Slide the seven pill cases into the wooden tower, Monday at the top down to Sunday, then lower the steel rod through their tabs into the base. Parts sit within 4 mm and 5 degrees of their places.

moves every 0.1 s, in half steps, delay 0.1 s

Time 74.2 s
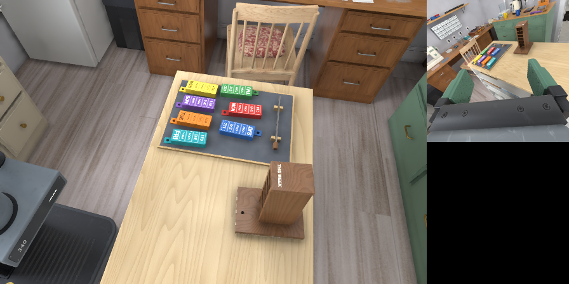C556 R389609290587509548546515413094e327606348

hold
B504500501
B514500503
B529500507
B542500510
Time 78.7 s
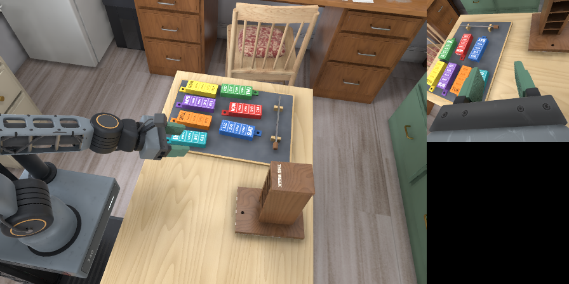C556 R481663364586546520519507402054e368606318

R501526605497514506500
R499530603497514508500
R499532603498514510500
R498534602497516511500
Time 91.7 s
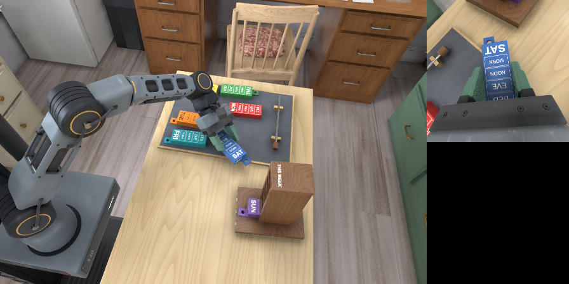C556 R511688374545563437419500442045e425627358

R484500461499536499500
R483502464500538500500
R484502461500538500500
R482506462500536500500
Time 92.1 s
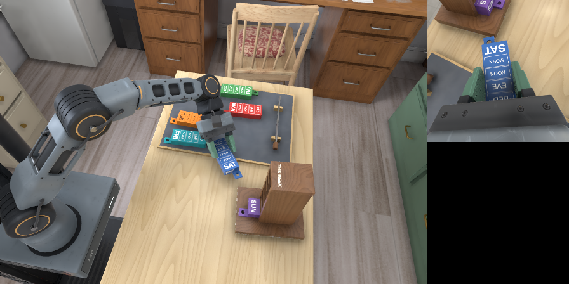C556 R508688366527563427406500466045e428629358

R483508464500536500500
R483508464499536501500
R483510464499536501500
R483512467500534500500
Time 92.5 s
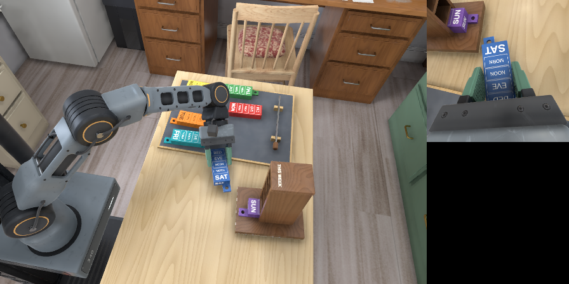C556 R504690358506563422400500492045e432632356

R487522474500526500500
R491530481500518500500
R495532491500510500500
R499524499500504500510
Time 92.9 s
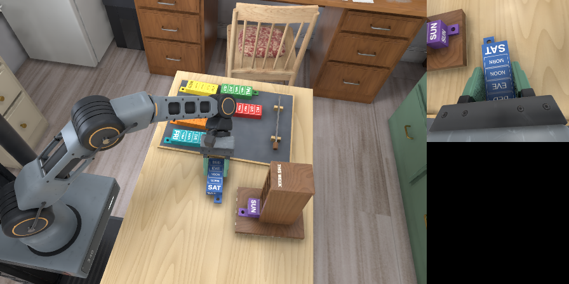C556 R501695353492563422400500510045e436634355

R500512500500500500509
hold
hold
hold
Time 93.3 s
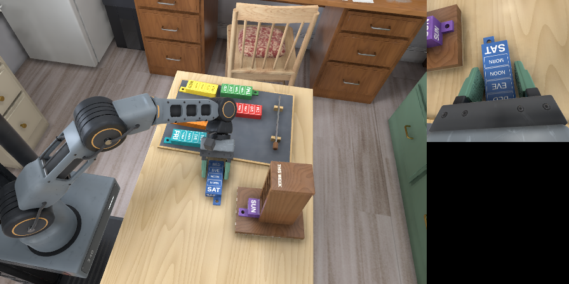C556 R501698353492563423401500510055e436636355

hold
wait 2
R500472500500498500500
R501446499500494500500
R502456496500480500500
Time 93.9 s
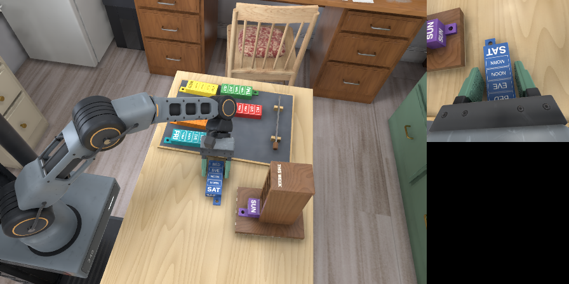C556 R501694353493563422400500509054e436635355

R505484493500468500500
R506498492500462500500
R505498493500460500500
R505498493500460500500
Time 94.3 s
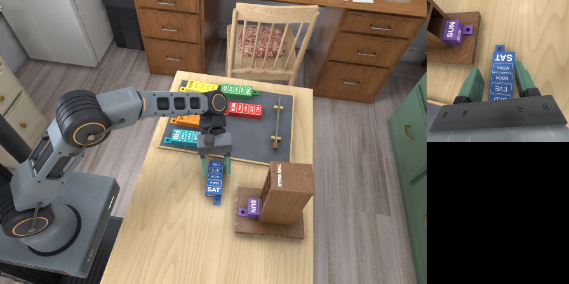C556 R502690352511563423401500486054e430628352

R506498495500462500500
R506498495501462501500
R504498496501460501500
R503498494500460500500
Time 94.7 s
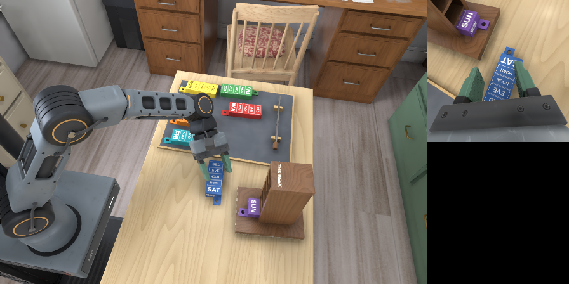C556 R503690351532563429409500458054e423621349

R505498493500462500500
R505498493500462500500
R503498494501460499500
R503498497500460500500
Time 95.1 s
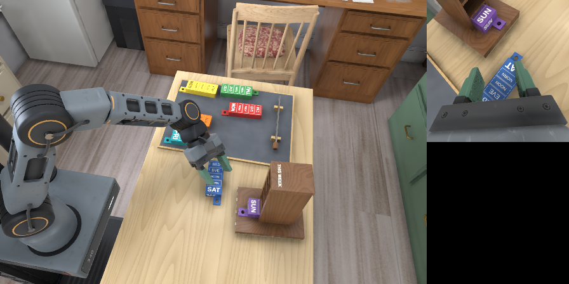C556 R504690349551563442425500434054e417615344

R503498497500462500500
R503500497500462500500
R502498496501462501500
R502498496501460501500
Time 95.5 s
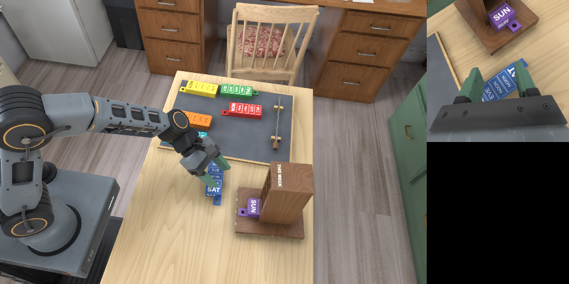C556 R505690349566563459447500415054e410611339

R502498496500460500500
R500500497500462500500
R501500499500462500500
R500500497500462503500
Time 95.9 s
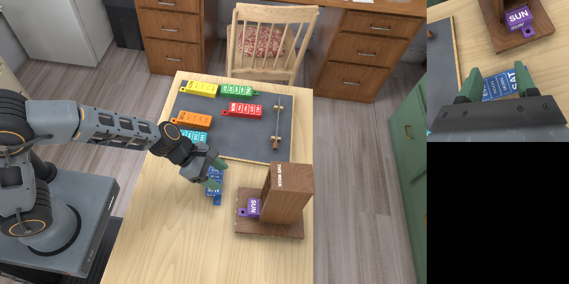C556 R505689348575563480474500404054e405609334

R499500496500462506500
R500498497501460504500
R500498497501460504500
R497498497501462504500
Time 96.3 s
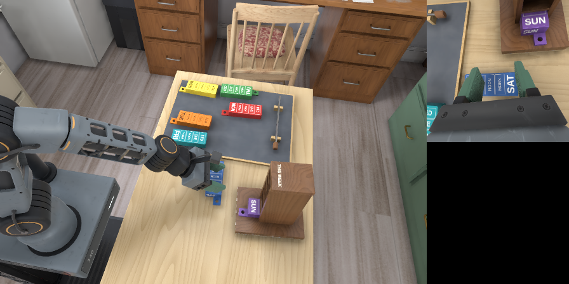C556 R505689348576565502503500400054e402607330

R497500497501462501500
R499500496500462500500
R499498496501462499500
R497498497503462497500
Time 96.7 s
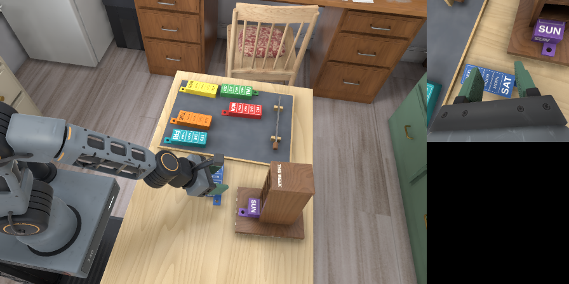C556 R505689347571566523531500405054e401607327

R497500497502462496500
R497500497502460496500
R496500496501460499500
R496498496500462500500
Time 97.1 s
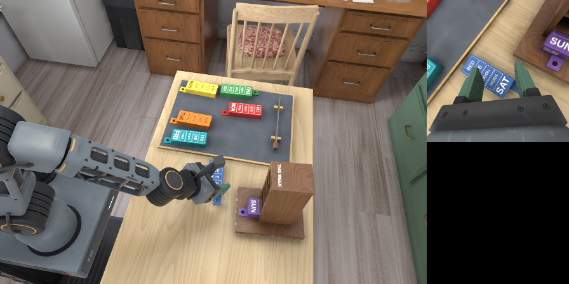C556 R504689347563564544557500418054e403608325

R496500496500462500500
R496500496500462500500
R495500494499460501500
R495500494499460501500
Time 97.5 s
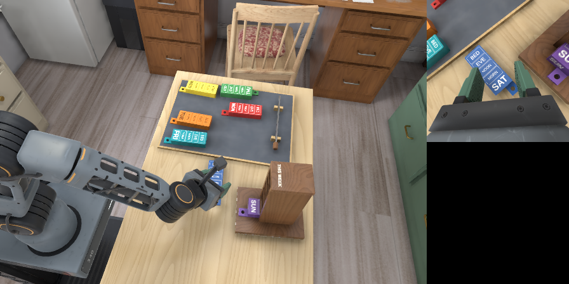C556 R503688346548564560578500437054e408609323

R495500494500462500500
R495500494501462501500
R493500495501462501500
R495500494500462500500
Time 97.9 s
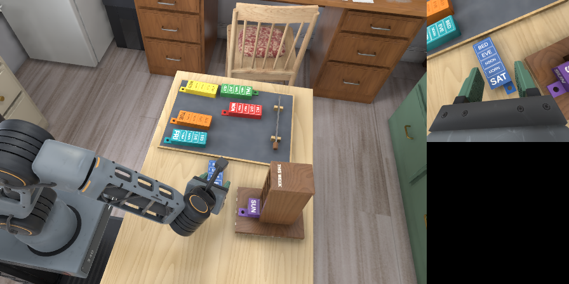C556 R502688345529564571593500462054e415612320

R495498494500462500500
R495500494499468501500
R496500496499478501500
R497500497500488500500
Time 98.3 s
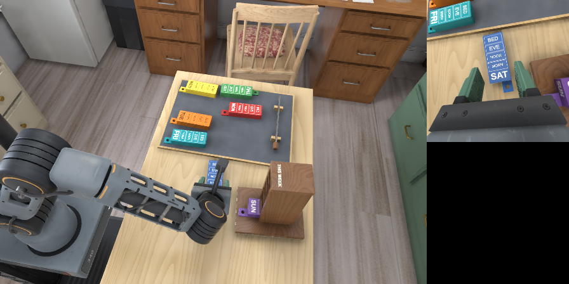C556 R500688343510565575599500487054e422616318

hold
R500500500
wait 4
R499500501
hold
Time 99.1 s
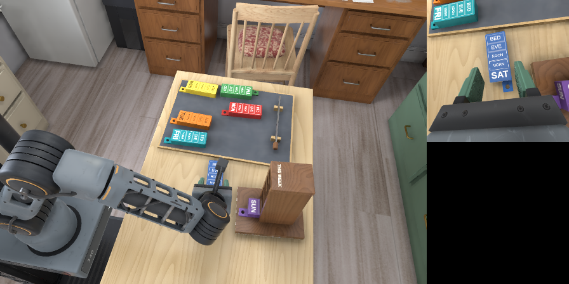C556 R500688343508565576599500490054e423617318

hold
hold
R501516501
R501532501
R501540501
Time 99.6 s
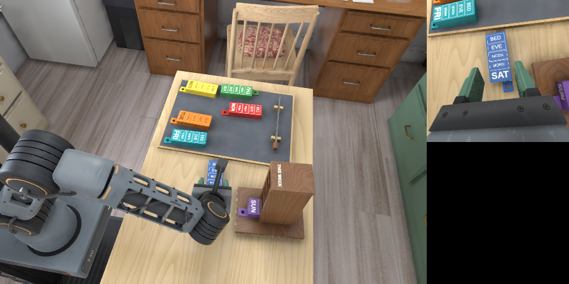C556 R500689344508565576599500490054e423617318

R499538501500500500485
R499526501
R500514500
hold
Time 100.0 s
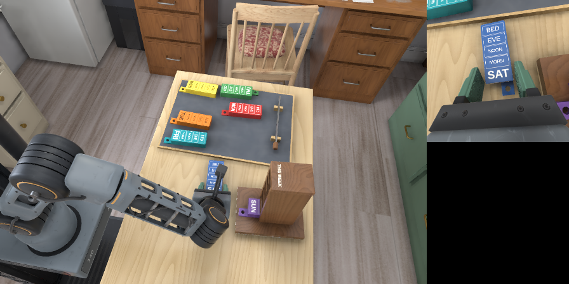C556 R500697344508565576599500490054e427619317

hold
hold
hold
R500500500501500499493
R500500500501500499504
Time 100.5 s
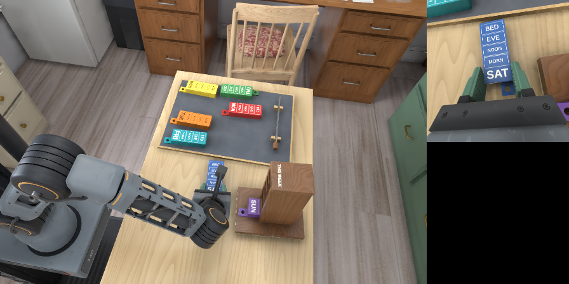C556 R500697344508565576599500490045e427619317

R499500499500500500500
hold
R500500500
R501484499500502500500
R501456499
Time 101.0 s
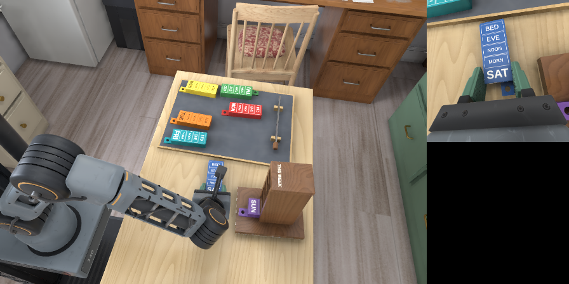C556 R500697344508565576599500490045e427619317

R501450499500512500500
R504470496501526499500
R505488493501536499500
R505492490501538499500
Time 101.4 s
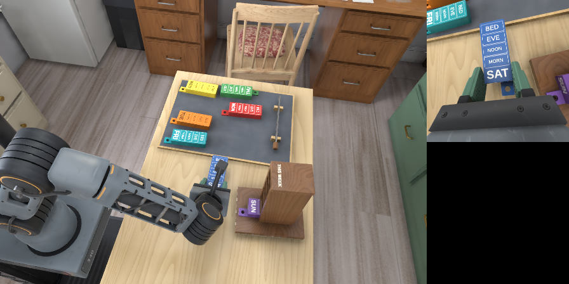C556 R501689343518564575597500477045e421615318

R505492490500538497500
R502492490500538497500
R500492492501540499500
R499492490501540499500
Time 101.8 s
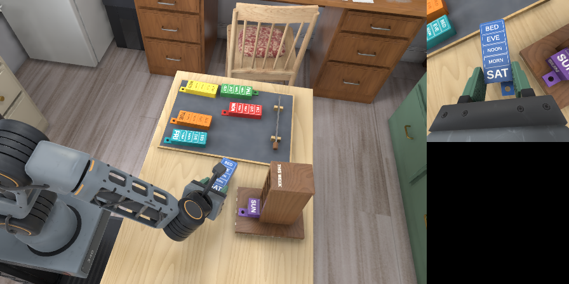C556 R501688341539563567587499450045e413611319

R501490489501538499500
R499490490501538499500
R498490491501538499500
R496490490502538496500
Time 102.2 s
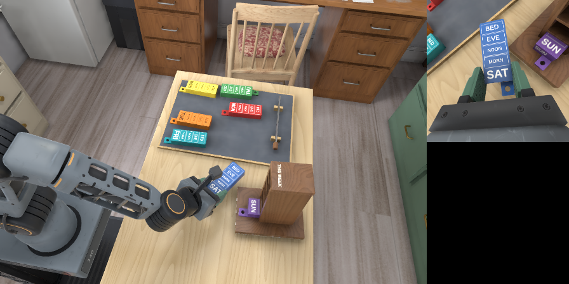C556 R501686339557562553569499427045e405608321

R498490489502538496500
R499492490501540499500
R501494489503540500500
R502494487501538501500
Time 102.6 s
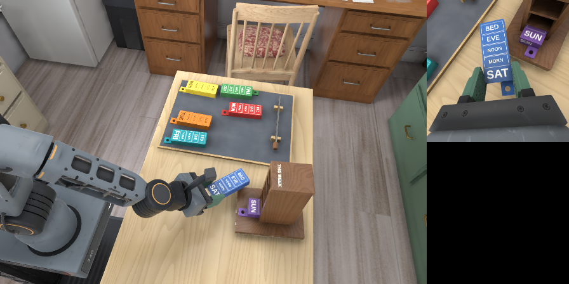C556 R501684337572560535545499411045e397606323

R504496486500538503500
R506498486500538506500
R509500486500538506500
R512500486501538504500
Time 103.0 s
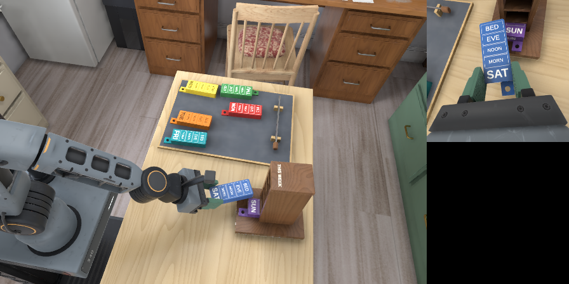C556 R502684333577563514518500402045e394606325

R511502488500536503500
R511502488499532501500
R509500492499522501500
R504500496500512500500
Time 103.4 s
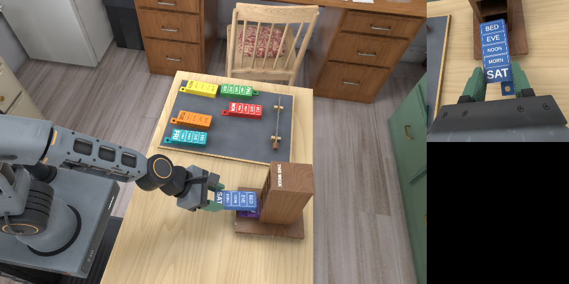C556 R504685331576564495493500400045e396606326

R501500499
hold
hold
R506500500
R513502499
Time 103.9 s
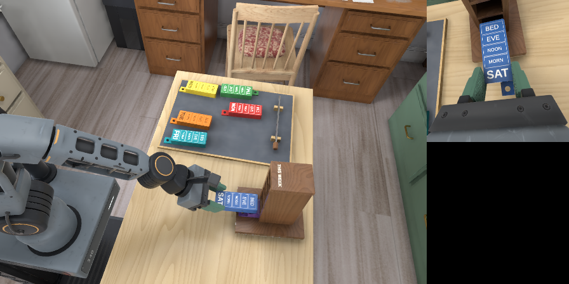C556 R504685330576564492490500401045e397606326

R517502498
R520500498
R530498497
R540500496
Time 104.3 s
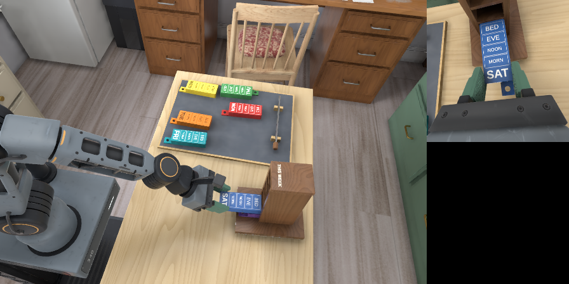C556 R508685330576564492490500401045e400607327

R553498496
R560498494500500500500
R557498494
R548498494
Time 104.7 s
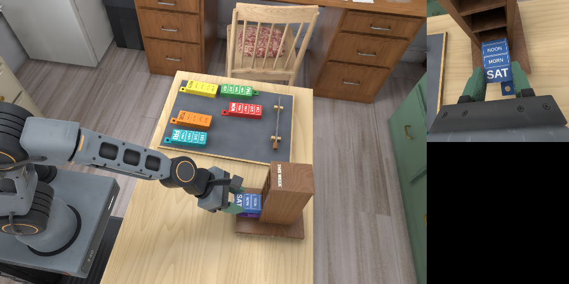C556 R518685329576565492490500401045e409609327

R534498496
R524500497500500500510
R513500499500500500509
hold
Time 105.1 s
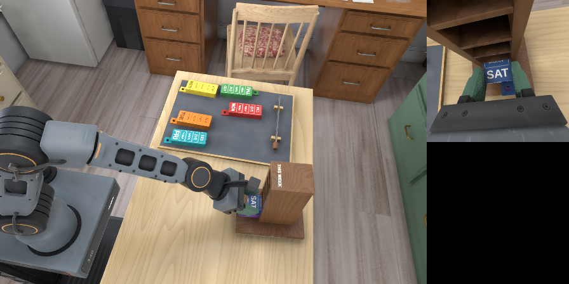C556 R526685328576565492490500401045e415612327

hold
hold
hold
hold
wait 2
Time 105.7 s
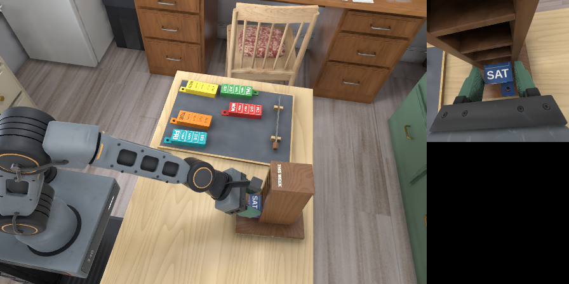C556 R527685328576565492490500401054e415612327

hold
R479476503
R456456511
R437464538
R430492566500500503500
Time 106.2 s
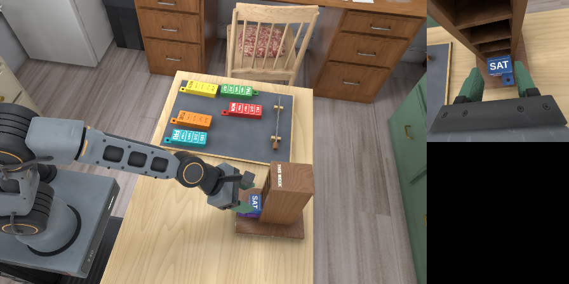C556 R521679330576564492490501401054e410610327

R427508583500502503500
R425510587
R426512588
R428514590500502503500
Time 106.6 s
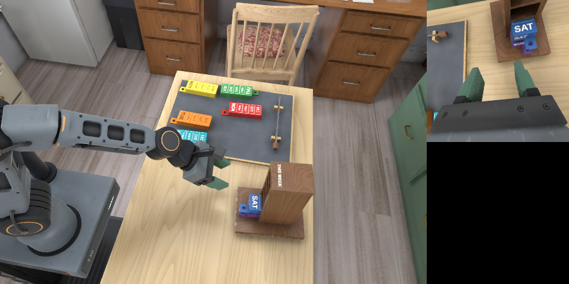C556 R505680347575565492489500401054e399607329

R428514590
R426514588
R423512588501502501500
R425512590
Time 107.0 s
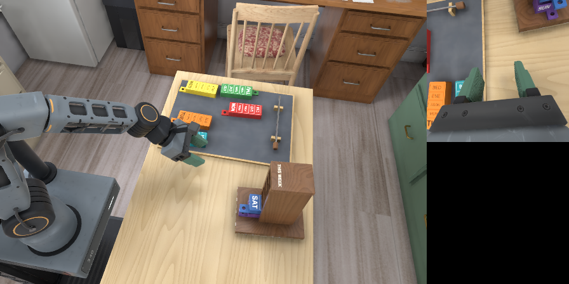C556 R490683366575566491488500401054e393606331

R428514590500502503500
R431514584
R441512569
R456508550
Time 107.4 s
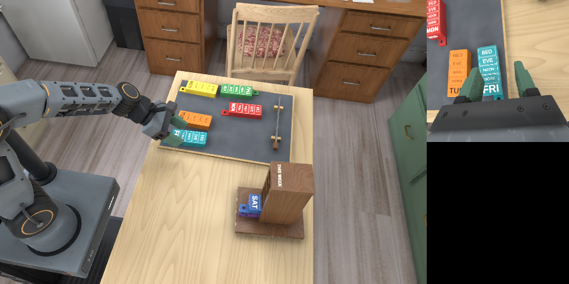C556 R475685384574567490486500401054e392606335

R477506529
hold
R500500503
hold
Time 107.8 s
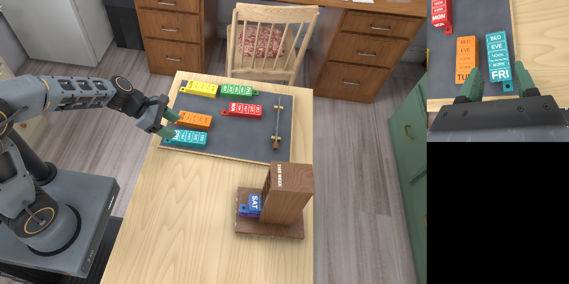C556 R471686389574567490486500401054e392606338

R500500500
hold
R500510500500502500500
R501526499
R501538499501500501500
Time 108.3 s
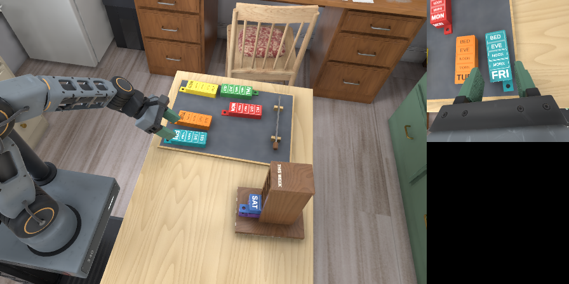C556 R471687389573567489486500401054e392607339

R500542497
R499534499500500500485
R500520500
R500508500
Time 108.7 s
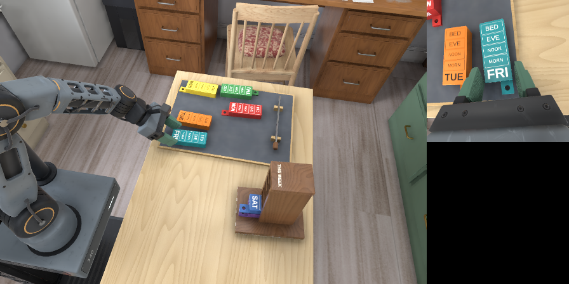C556 R471695389573567490486500401053e395608342

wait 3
R500502500500500500493
R500502500500500500504
hold
hold
R502474496
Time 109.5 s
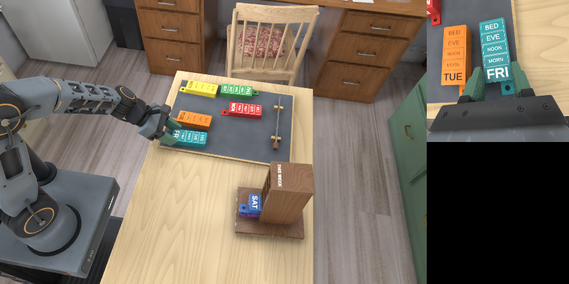C556 R471695389573567490486500401045e395608343

R506448489
R523448457
R543464426
R554472408500498500500
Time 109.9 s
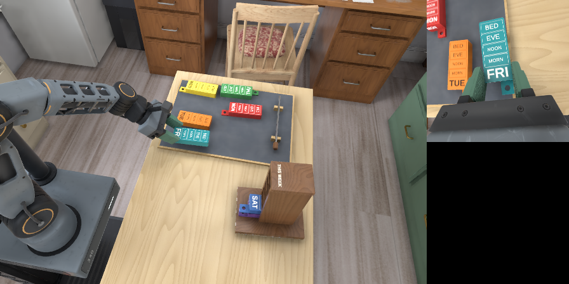C556 R476686381573567490486500401045e391606335

R554472405
R554470405
R554468405499498499500
R554468405
